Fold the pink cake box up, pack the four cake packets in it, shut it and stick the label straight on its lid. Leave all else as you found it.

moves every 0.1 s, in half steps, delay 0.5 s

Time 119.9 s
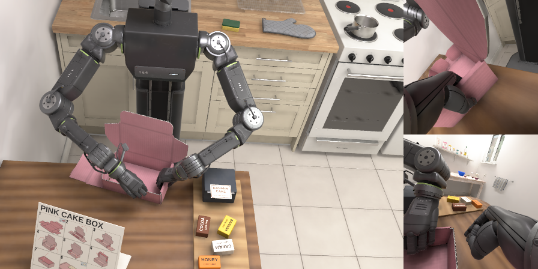C546 R483810471544587520566483427000t518537568i514540605m505537562r492534556l481532550e397775533 L502829494504600499593496464003t512462602i518446605m503447605r489449602l477450591e573775536

R505502520
R505502522 Lm501506498l499500500
R505500520i500498499
Ri501496499
hold
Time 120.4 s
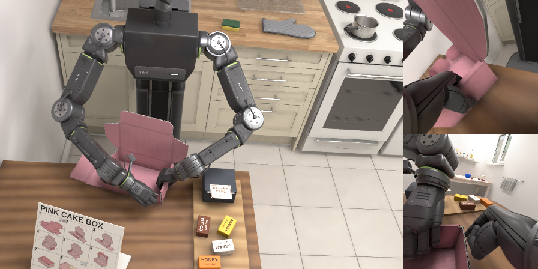C546 R491819472546585525571483431000t518537568i514540605m505537562r492534556l482532550e406780533 L502829494503600499593496463003t512462602i518445605m502447605r489449602l477450591e573775536

Ll501499500
R505502510i501493498
hold
Ri501492498 Ll500501500
Ri502491497
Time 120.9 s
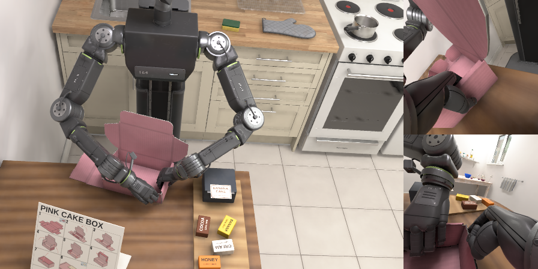C546 R491820475546585525570482431000t518537568i514545606m505537562r492534556l482532550e404780534 L502829495504600499593496463003t513462602i518445605m503447605r489449601l476450591e573775536

hold
R503502512i502488496
R505502516
R505502518i502487496
R505500516i502488496 Lr502509496l500499500
R503500514
R503500514
hold
R505502514 L500502496
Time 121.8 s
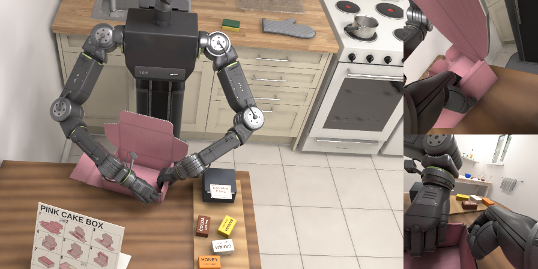C546 R491820475546585525570482431000t518537568i514545606m505537562r492534556l482532550e404780534 L502829495504600499593496463003t513462602i518445605m503447605r489449601l477450591e573775536

hold
R505502512
Ri502491497
hold
hold
